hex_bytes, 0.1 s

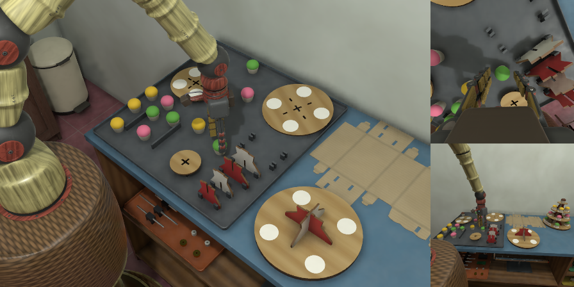R -59 1038 962, 0 100 -1, 20 0 -98, 58. Base. Camera 1899, -5 74 67, 100 7 0

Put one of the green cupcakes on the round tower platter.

8037FF8498008008008F9800800800
